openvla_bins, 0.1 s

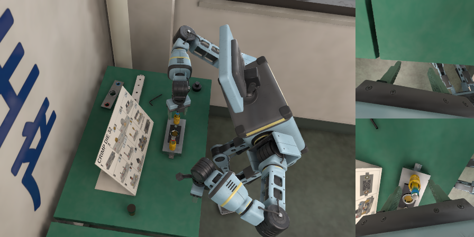R -3 -19 1636, -6 58 81, 92 -28 27, 70. L 83 314 1365, -5 59 81, 28 -77 58, 70. Base. Camera 2260, 6 -58 -81

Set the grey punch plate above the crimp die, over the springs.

129 123 121 128 128 128 163 128 128 128 128 128 128 162 128 128 128
